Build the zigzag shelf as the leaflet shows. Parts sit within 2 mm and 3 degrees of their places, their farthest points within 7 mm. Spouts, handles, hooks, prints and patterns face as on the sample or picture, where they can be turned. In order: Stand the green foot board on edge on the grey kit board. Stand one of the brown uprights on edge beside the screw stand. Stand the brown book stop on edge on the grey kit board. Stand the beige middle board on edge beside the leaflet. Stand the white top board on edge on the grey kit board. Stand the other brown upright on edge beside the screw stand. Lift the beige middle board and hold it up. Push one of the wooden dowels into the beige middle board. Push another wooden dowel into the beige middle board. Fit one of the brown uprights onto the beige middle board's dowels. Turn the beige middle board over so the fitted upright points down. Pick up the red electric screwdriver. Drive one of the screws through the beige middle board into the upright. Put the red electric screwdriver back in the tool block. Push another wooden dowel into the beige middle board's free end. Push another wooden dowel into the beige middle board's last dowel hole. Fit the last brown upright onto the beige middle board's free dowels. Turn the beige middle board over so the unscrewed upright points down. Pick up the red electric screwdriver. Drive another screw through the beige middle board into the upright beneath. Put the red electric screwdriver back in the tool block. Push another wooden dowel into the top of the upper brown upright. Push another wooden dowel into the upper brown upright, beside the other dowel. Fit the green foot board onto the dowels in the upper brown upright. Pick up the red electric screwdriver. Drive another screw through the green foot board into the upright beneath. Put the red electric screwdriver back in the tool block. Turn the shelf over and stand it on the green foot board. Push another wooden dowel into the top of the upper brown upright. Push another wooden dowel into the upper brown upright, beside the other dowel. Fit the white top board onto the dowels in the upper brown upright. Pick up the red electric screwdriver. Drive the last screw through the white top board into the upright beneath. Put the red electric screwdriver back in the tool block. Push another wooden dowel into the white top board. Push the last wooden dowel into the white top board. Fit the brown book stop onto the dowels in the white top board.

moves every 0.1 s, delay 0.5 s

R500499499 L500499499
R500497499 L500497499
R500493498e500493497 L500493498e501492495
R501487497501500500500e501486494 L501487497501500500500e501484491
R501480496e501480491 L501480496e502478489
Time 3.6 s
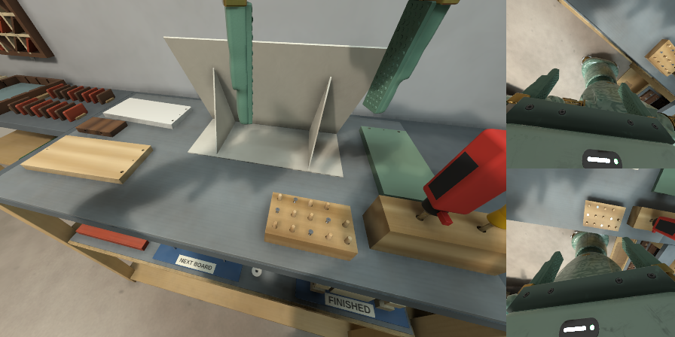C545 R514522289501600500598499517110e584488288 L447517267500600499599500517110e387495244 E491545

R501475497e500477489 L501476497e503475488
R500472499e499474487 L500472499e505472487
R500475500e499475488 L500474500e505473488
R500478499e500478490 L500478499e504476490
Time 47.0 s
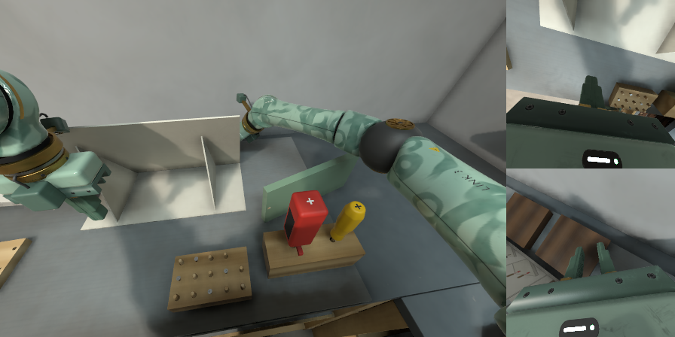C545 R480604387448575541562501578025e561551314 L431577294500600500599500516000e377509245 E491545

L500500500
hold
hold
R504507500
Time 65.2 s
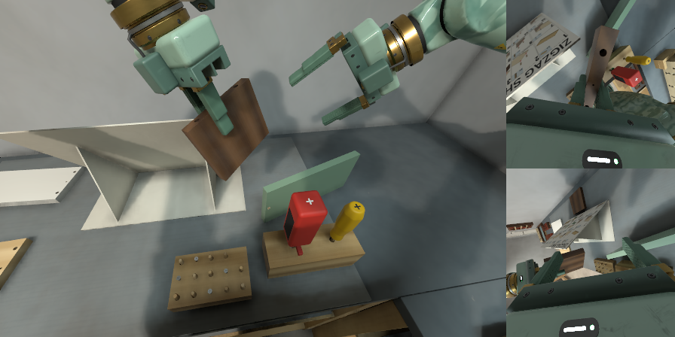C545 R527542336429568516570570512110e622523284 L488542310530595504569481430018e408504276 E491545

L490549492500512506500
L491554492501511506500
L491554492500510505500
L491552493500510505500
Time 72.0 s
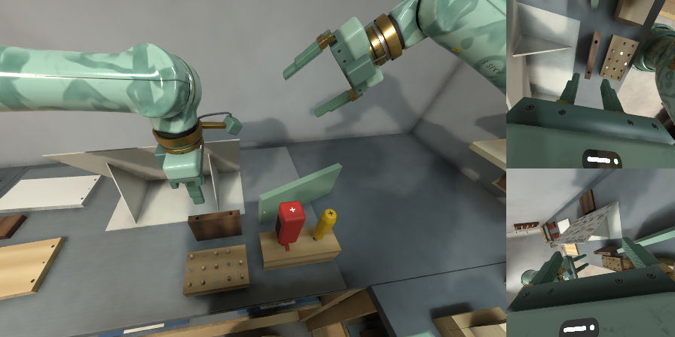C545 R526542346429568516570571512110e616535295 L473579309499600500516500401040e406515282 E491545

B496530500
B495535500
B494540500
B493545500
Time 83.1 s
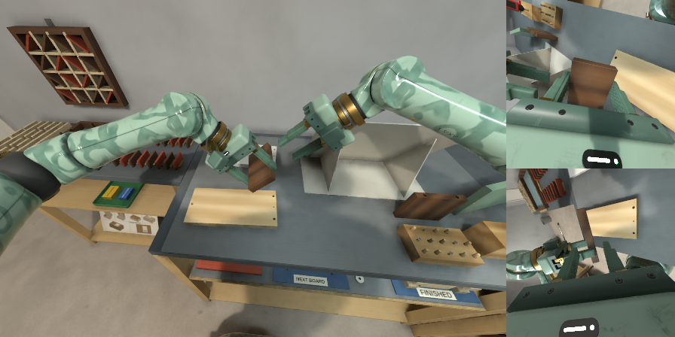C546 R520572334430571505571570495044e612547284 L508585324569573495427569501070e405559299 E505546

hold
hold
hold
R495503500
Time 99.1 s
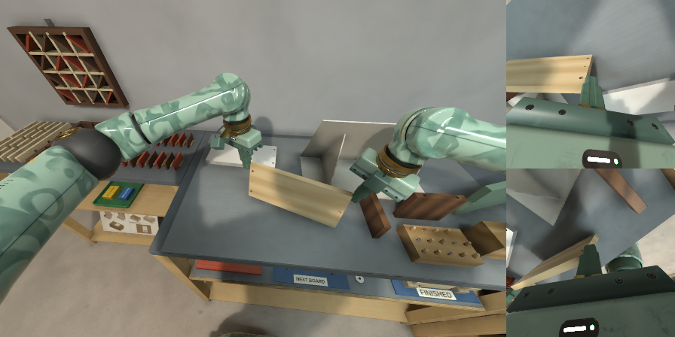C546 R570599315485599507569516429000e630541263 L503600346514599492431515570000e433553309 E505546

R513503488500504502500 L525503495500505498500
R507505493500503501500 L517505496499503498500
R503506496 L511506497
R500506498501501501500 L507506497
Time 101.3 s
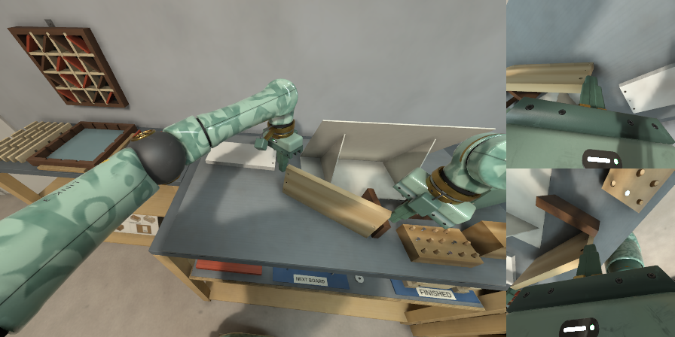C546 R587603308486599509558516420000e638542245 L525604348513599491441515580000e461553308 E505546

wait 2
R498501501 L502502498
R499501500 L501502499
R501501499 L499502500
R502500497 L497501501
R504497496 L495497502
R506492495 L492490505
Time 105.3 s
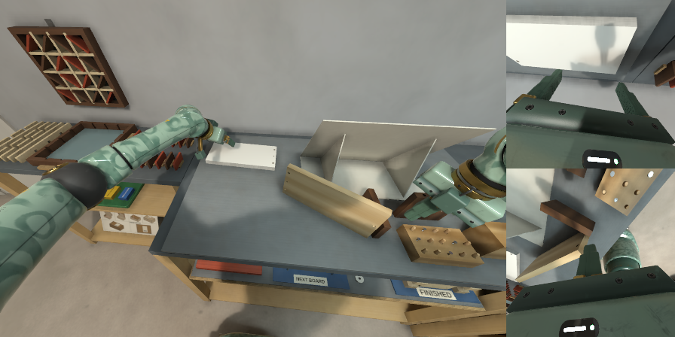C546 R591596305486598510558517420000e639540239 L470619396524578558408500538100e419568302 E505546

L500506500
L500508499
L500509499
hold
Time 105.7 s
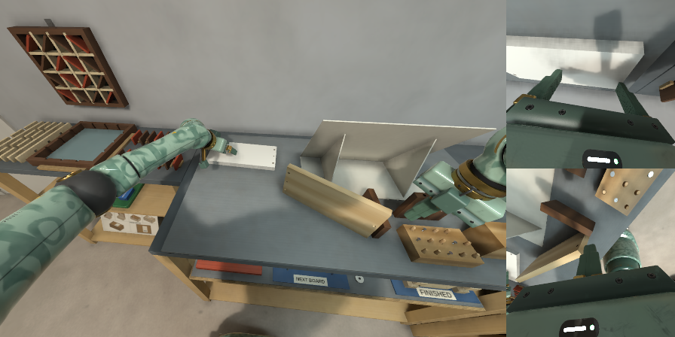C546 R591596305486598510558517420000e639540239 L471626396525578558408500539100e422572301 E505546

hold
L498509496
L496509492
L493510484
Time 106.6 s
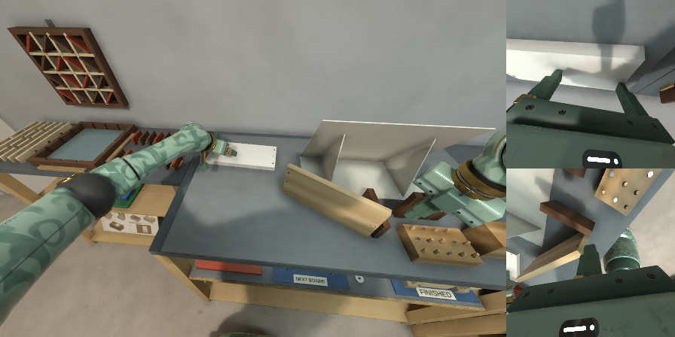C546 R591596305486598510558517420000e639540239 L470626394525576559408500539100e418573300 E505546

L484512470489499504500
L485512471485499506500
L486512471488498505500
L486512472
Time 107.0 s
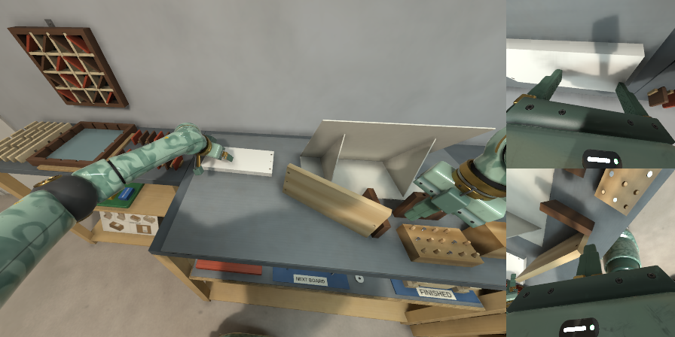C546 R591596305486598510558517420000e639540239 L466626385521583551407500538100e410571298 E505546

L490512481
R499499500 L494512491497500501500
hold
hold
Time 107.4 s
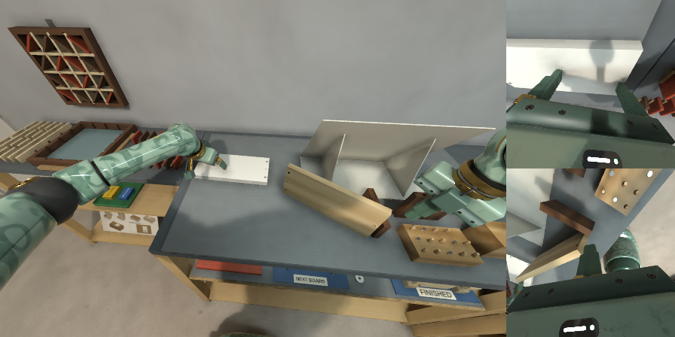C546 R591596305486598510558517420000e639540239 L461626374516590540407500537100e404569295 E505546

L493512485490500504500
L488513474484499506500
L486513468487499505500
L486512467493499503500
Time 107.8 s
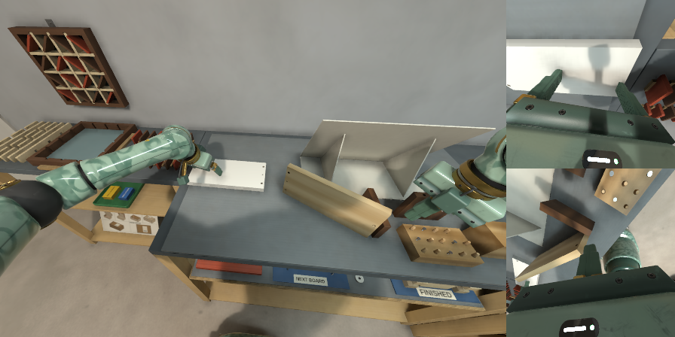C546 R591596305486598510558517420000e639540239 L458626368515591539406500535100e401569293 E505546

L485513467490499504500
L486514468484499506500
L487514470480499507500
L488514473481499507500
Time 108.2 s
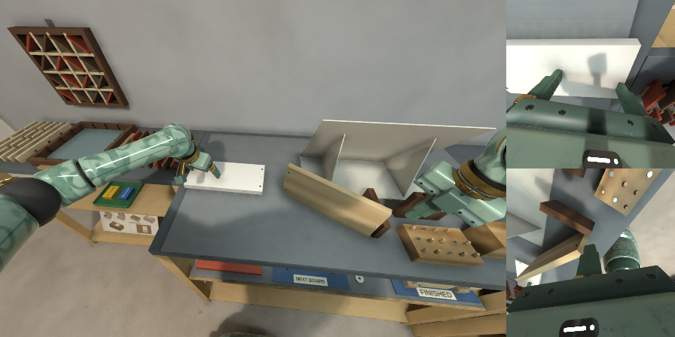C546 R591596305486598510558517420000e639540239 L456626362511595528406500535100e399567293 E505546

L491514478487499504500
L494513485
L496513491
hold
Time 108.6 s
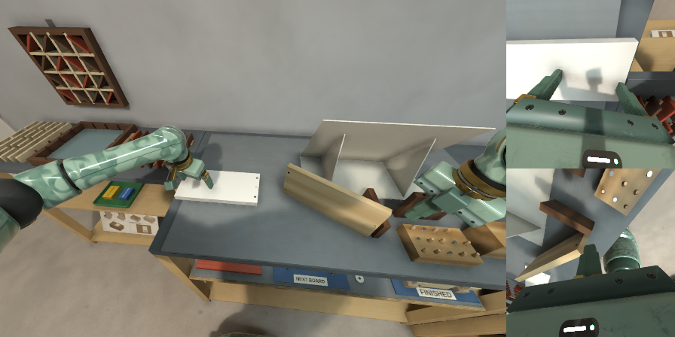C546 R591596305486598510558517420000e639540239 L451626350505599514406500534100e396565292 E505546

hold
L498512497499500500500
hold
hold
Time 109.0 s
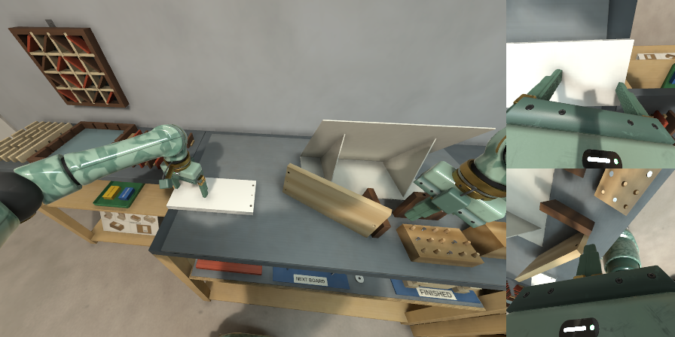C546 R591596305486598510558517420000e639540239 L448627343500600501406500533100e396563293 E505546

L498510497
L498507497
L498501497
L498495496
L499488498
L500485499
L501488499
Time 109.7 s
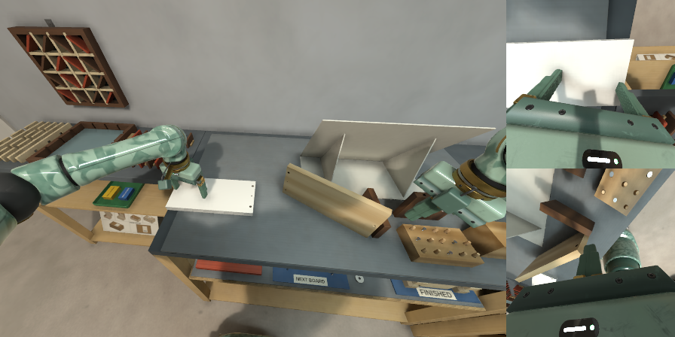C546 R591596305486598510558517420000e639540239 L448627343500600500406500533100e396563292 E505546

L500492500
hold
hold
hold
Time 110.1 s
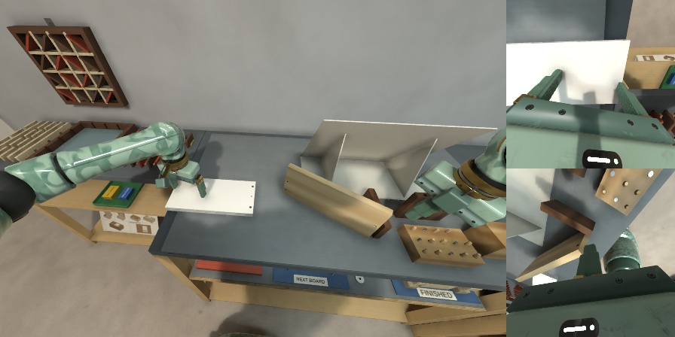C546 R591595305486598510558517420000e639540238 L448623342500600500406500533100e395561292 E505546

hold
hold
hold
hold
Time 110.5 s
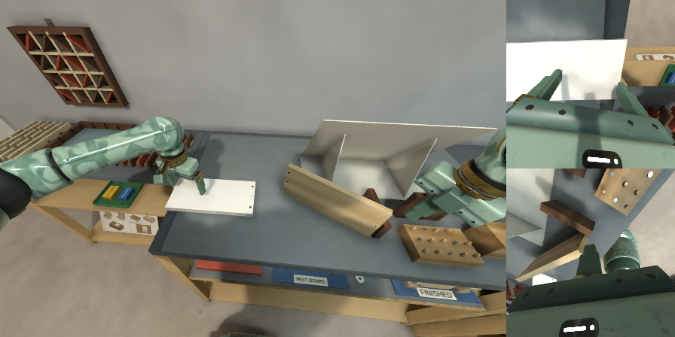C546 R591596305486598510558517420000e639540238 L448621342500600500406500533100e395560292 E505546

L500500500e500492502
Le500482505
L500500500e499475506
Le500474506
Le502473506
L501499500e504473506
Le506473506
Le507473506
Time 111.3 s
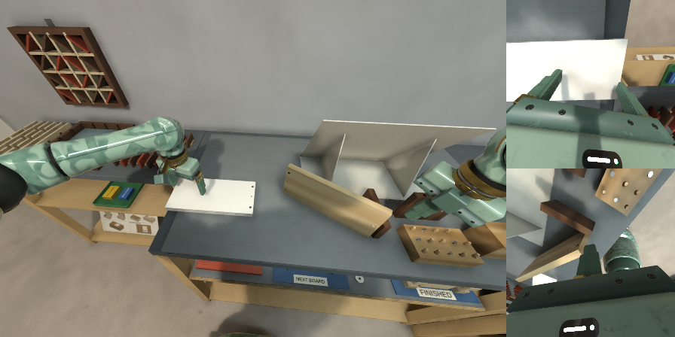C546 R591596305486598510558517420000e639540239 L448621342500600500406500533100e395554294 E505546

L500499499e509472506
Le510473505
Le512475505
hold
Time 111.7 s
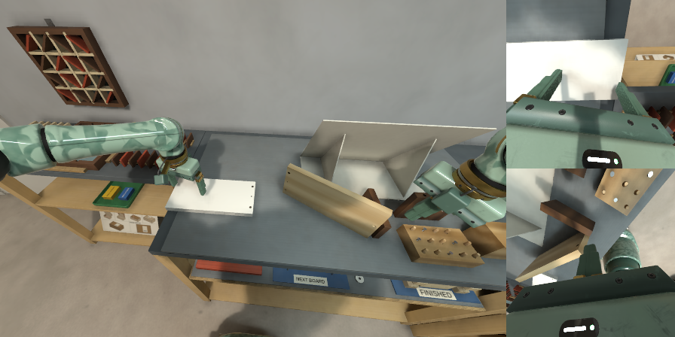C546 R591596305486598510558517420000e639540239 L448621342500600500406500533100e396543296 E505546

hold
hold
R495496502500498500500 L495499503500501498500
R488492506500495500500 L488497508500501497500e488511494
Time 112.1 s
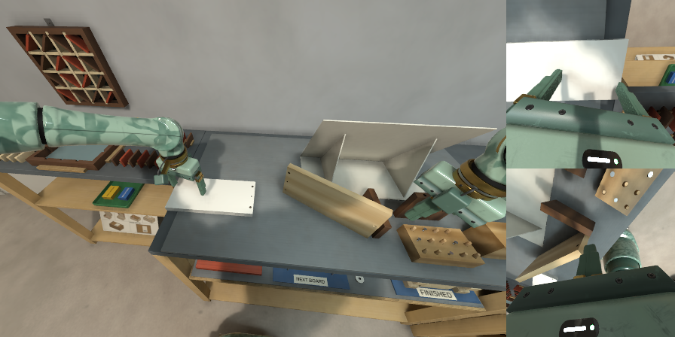C546 R591596305486598510558517420000e639540239 L448621342500600500406500533100e400531299 E505546

R478486512501491499500 L477496514500502495500e483512490
R470481516501487498500 L469494519500503493460
R464477520502484498500 L466493521500503491460
R460478522502481499500 L467494520500503492460
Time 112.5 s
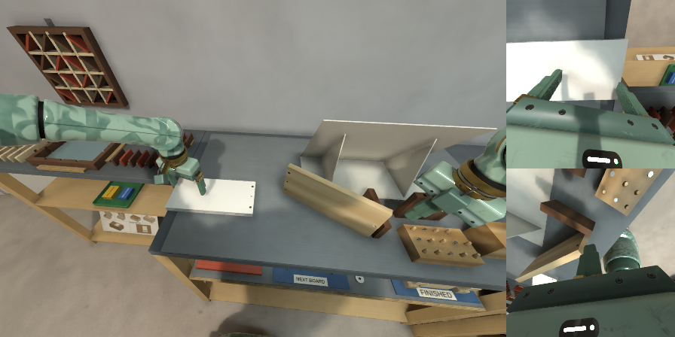C546 R590595306485598510560517421000e639540239 L446621343501600500406501534100e400531298 E505546

R457481525502479499500 L474495517500503494460
R456487525502477499500 L483496511500502496460
R455493526503475499500 L492498505500501498480
R454497526503473499500
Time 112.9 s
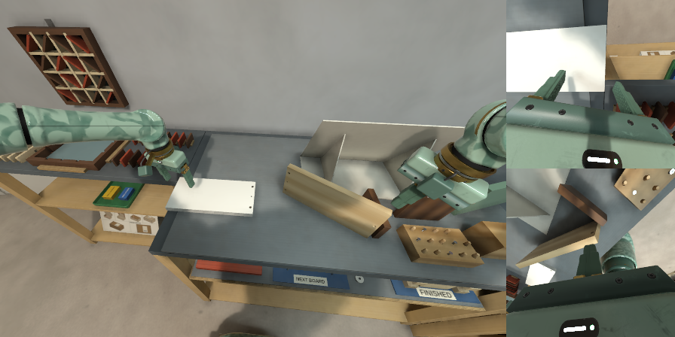C546 R579588312486599509572516433000e635538253 L436619350510599499407510537060e393536294 E505546

R453499527503472499500
R453500527504472499500
R453500527504472499500
R453499527504472499500
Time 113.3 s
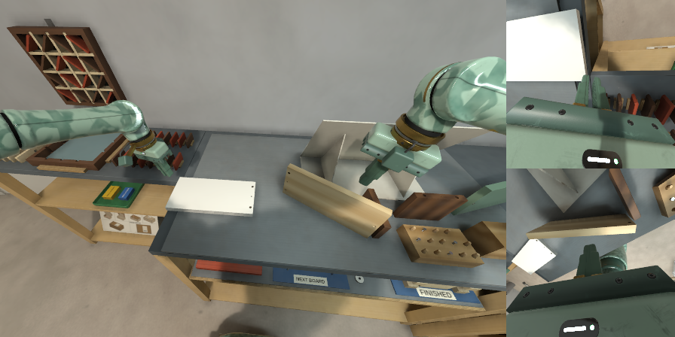C546 R560583323485599506590517461000e624536272 L428618355517598498410517539000e391539292 E505546

R453499527504473500500
R454500526504473500500
R457505525504475500500
R461511523504477500500
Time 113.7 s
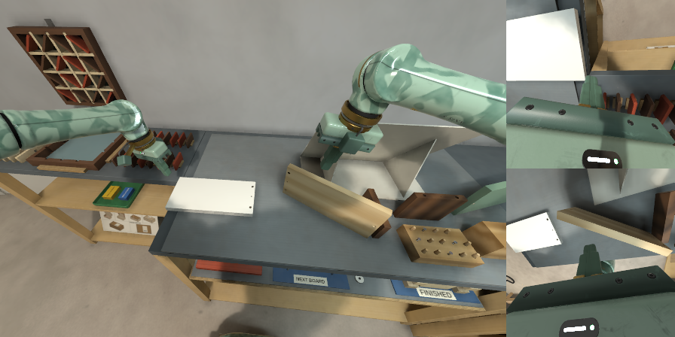C546 R539582334484599504599516501000e606537289 L428618355517599498409516539000e391538292 E505546

R470523518503482500500
R480534513502488500500
R488545509502493501500
R493551506
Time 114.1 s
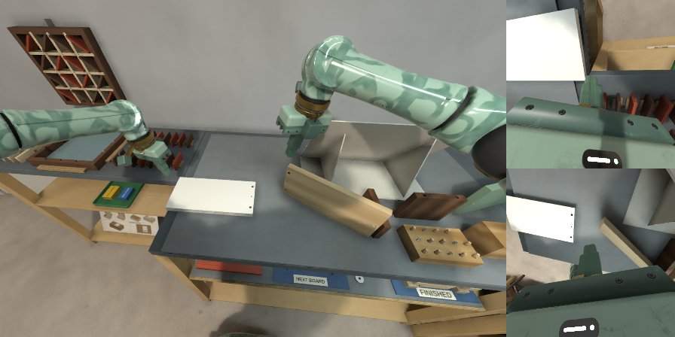C546 R520583344483599502591515540000e586539299 L428618355517599498409516539000e391538292 E505546

R496550504501498500500
R497545504501498500500
R498533503
R499522501501500500500
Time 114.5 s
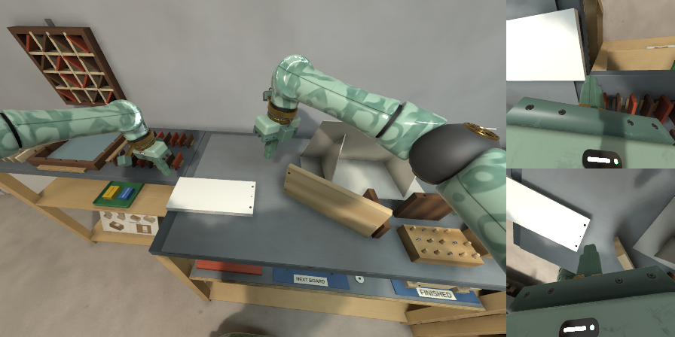C546 R509596350483599500581514557000e573548301 L428618355517599498409516539000e391538292 E505546

R500510500501500500500
hold
R501500500
hold
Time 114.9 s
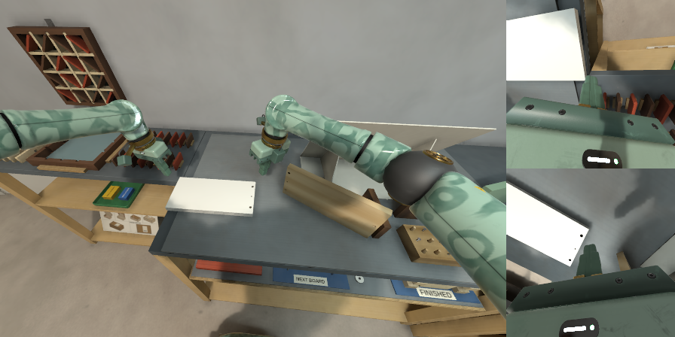C546 R507615351483598500579514560000e568559300 L428618355517599498409516539000e391538292 E505546

hold
hold
hold
hold
hold
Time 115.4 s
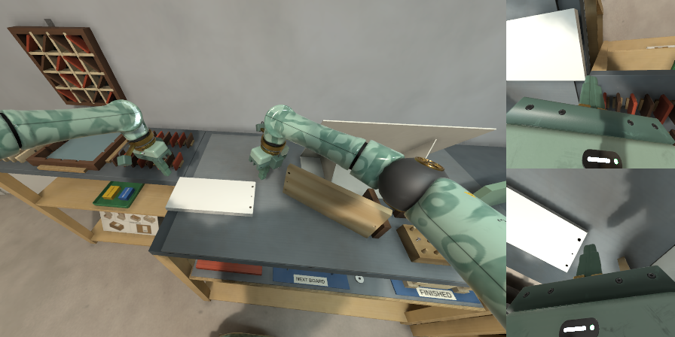C546 R507617352483598501579513560000e568560299 L428618355517599498409516539000e391539292 E505546

L500498499
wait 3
R499507498 L501507499
R498516496 L502516499501499500500
R498522495 L503522499
R498523496 L503523499e505509504
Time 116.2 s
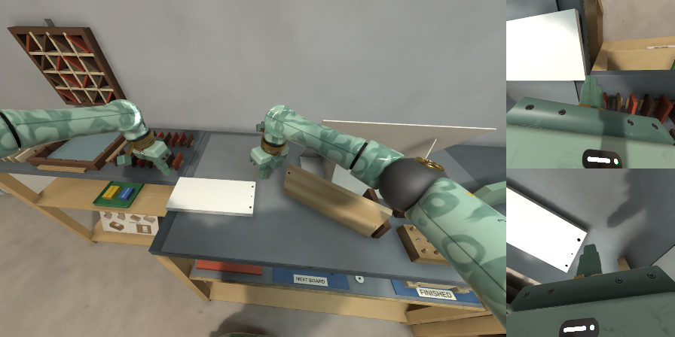C546 R507617352483598501579513560000e568560299 L428617355517599498409516539000e391538292 E505546

R498520497 L503519499
R498513499 L502513499
R497506499 L504506499
R495502500 L506502499
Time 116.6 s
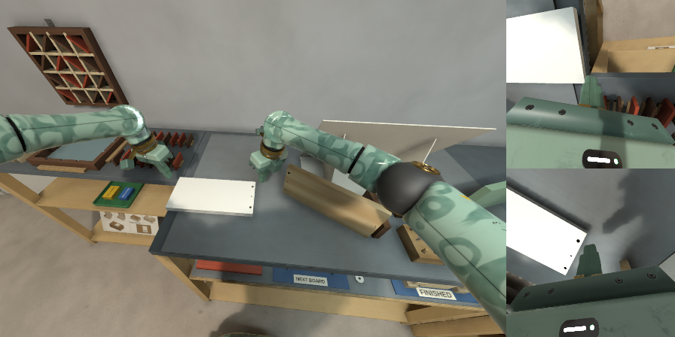C546 R507623350483598501579513560000e568564299 L428623354517599499409516539000e392541293 E505546

R495500500 L506499499
R495499500 L505499499
hold
hold
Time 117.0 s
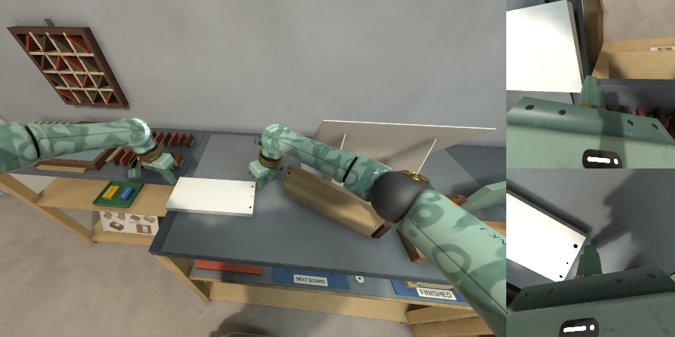C546 R505629350483598501579513560000e566567298 L430629354517599499409516539000e394544294 E505546

hold
R496496499 L504496499
R496492498 L504492498
R496486496 L504486496
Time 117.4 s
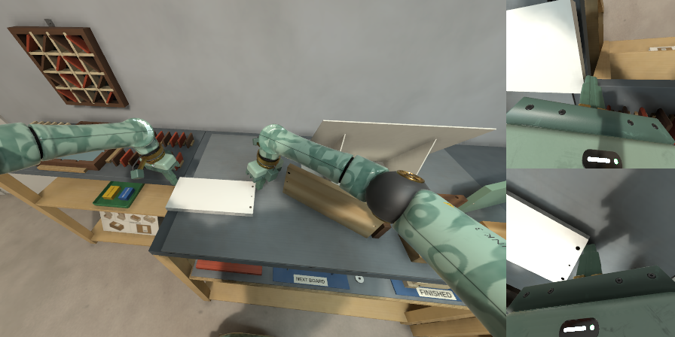C546 R504630350483599501579513560000e564567298 L431629354516599499409515538000e394544295 E505546

R496481494 L504481494
R496477491 L503477492
R496475489 L503475490
R496474487 L503475488e490484491
R495475485 L503475485
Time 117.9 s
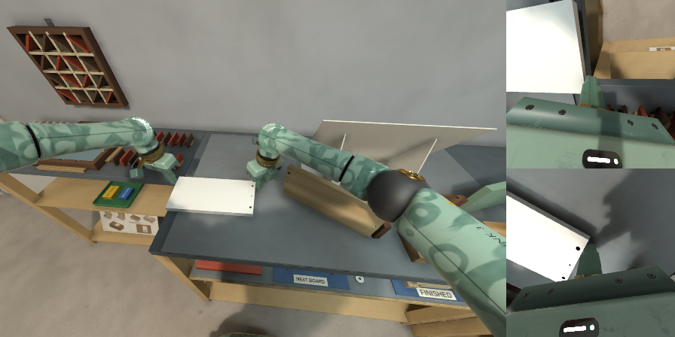C546 R504627349484599501579512560000e565565298 L431627353516599499409515538000e393542294 E505546

R495477483 L503477483
R495478481 L503478481
R495480478 L503480479
R495482477 L503482478
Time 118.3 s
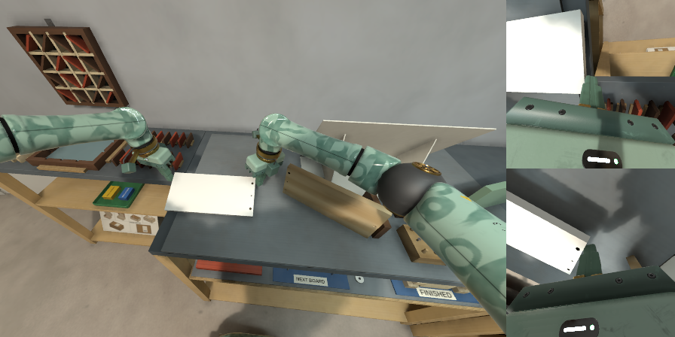C546 R504618346484599502579512560000e570561299 L431618350516599500409515538000e389537290 E505546

R495484476 L503484476
R495486475 L503486475
R495488473499500501500 L503488474
R494490473 L502490474
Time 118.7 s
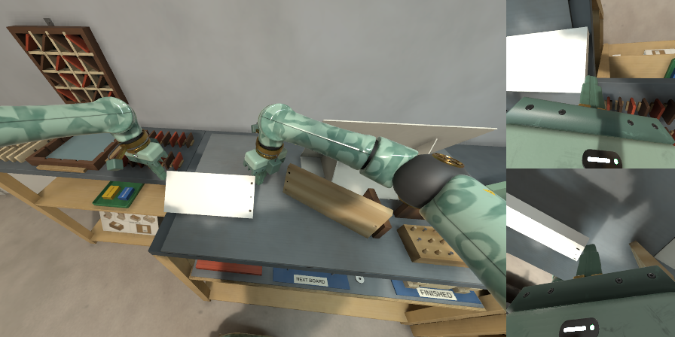C546 R504608338484599502579512560000e575557299 L430608341516599500409514538000e383532284 E505546

R494491474 L502491474e488497482
R495490474 L502491474
R495490473 L503491474500501498500
R495492472 L502492473
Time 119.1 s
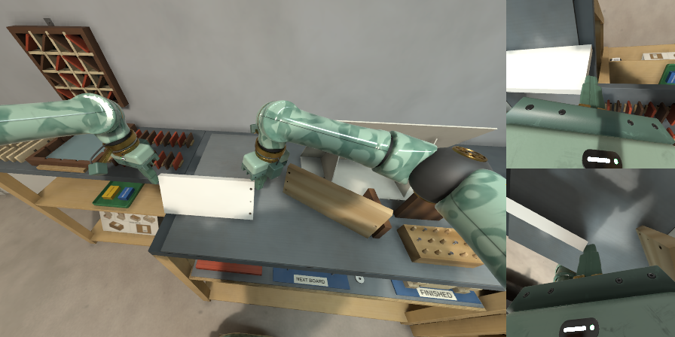C546 R503604329484599501579512560000e579554299 L430603333516599500409514538000e378531277 E505546

R494494471 L501494471499501498500
R494495469 L501496469
R494497467e500500500 L501498469
R494499468500501501500e499502500 L501499470
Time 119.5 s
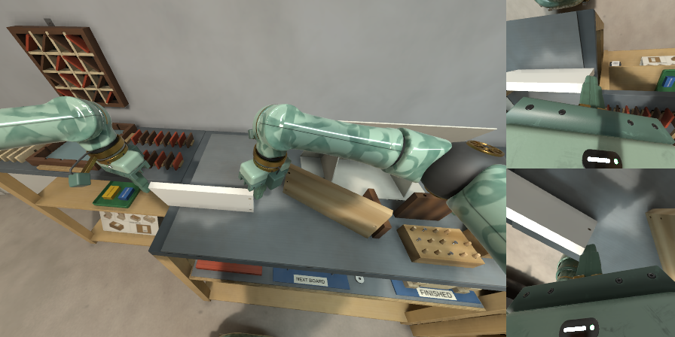C546 R502600317484599501579512560000e582551299 L429600322516599500409514539000e373531269 E505546

R494502473 L502502473
R495503479 L502504479500501499500
R496505486 L503506486
R496507493 L503507493499501498500
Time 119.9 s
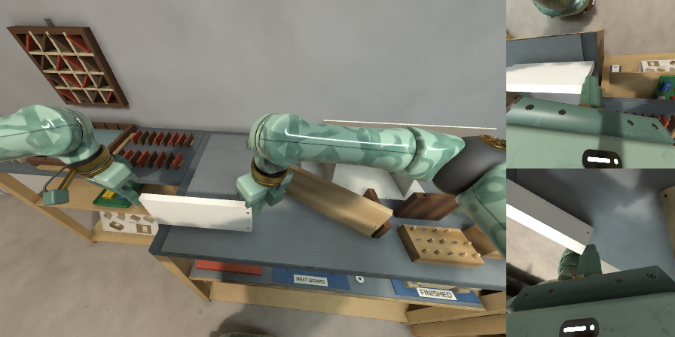C546 R501599306484599501579512560000e583549299 L428599311516599500409515539000e369534260 E505546

R497506497 L503507497
R497504499 L503505498
R497502499 L504503498
R497503499 L504502498
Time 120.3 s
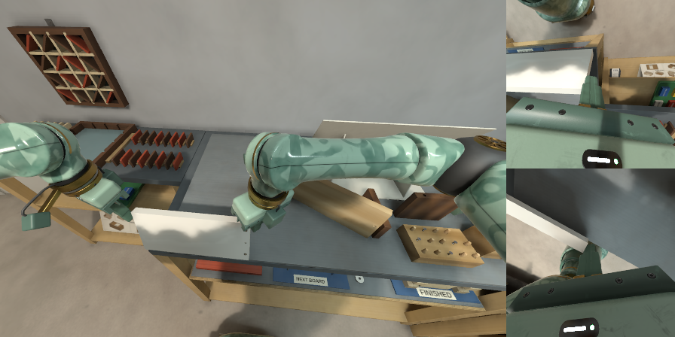C546 R501602298484599501580512559000e582550299 L427602303515599500409514540000e366537254 E505546

hold
hold
R498503502 L504502501
R498503504 L504502503
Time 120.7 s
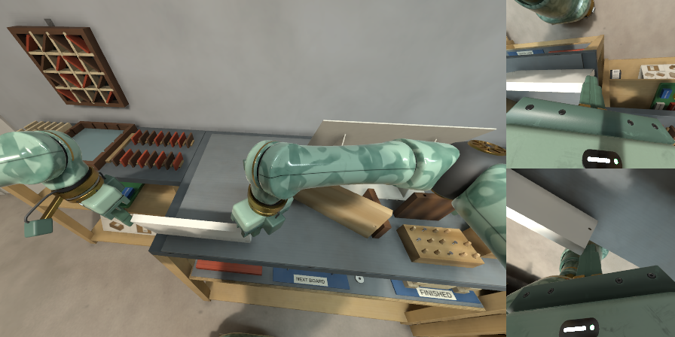C546 R500603297484599501580512559000e582552299 L427604303516599500410515540000e366538254 E505546

R498503507 L504502506
R498503509 L505502508
R498503510 L505502509
R498503509 L504502508
R498503507 L504503506
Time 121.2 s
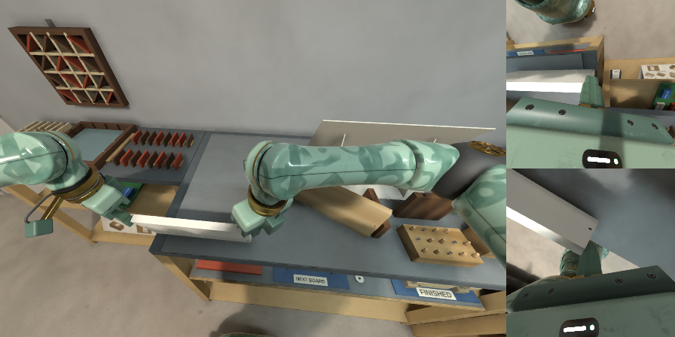C546 R501603298484599501580512559000e583552299 L427603303516599500410515540000e366538254 E505546

R498503505 L504503504
hold
R497503501
hold
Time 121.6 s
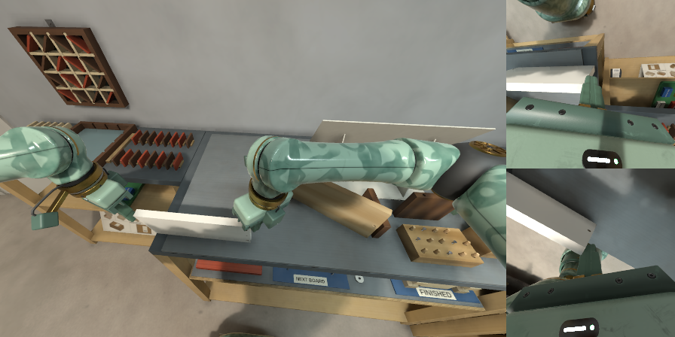C546 R501603301484599501580513559000e583552299 L428603307516599500410515540000e367536257 E505546

hold
hold
hold
hold
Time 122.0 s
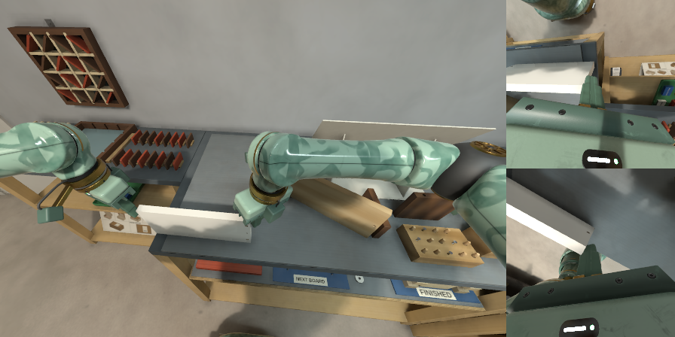C546 R501603303484599501580512559000e583552299 L428603308516599500410515540000e368536258 E505546

R498503499 L502503498
R499503499 L501502498
R501503499 L499502499
R504502499 L497501499
R506497499 L494498500
R509491499 L492492500
R512482499502498500500 L490485501500497500500
R516476501504495499500 L490481503500494500500
